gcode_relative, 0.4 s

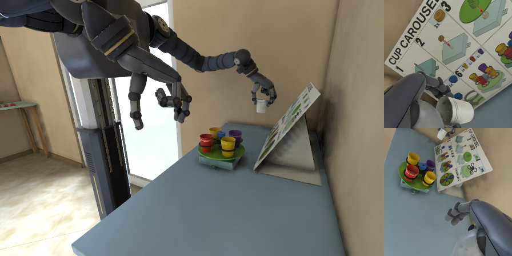R 406 -214 244, 0 0 -100, 50 87 0, 70, tips 15 4 124, 24 89 125, 6 89 125, -10 40 66, -21 39 60. L 518 394 178, -6 21 -98, -100 -2 5, 40, tips 15 -19 124, 24 -74 125, 6 -74 125, -10 -43 56, -22 -42 51. Base. Camera 634 -495 336, -46 83 -30, 88 47 -4

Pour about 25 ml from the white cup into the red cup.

T1 G91 G1 X0.0 Y0.0 Z0.0 A0.0 B0.0 C0.0 S70.2
T2 G91 G1 X33.9 Y71.0 Z-0.6 A3.8 B-1.1 C7.5 S24.5
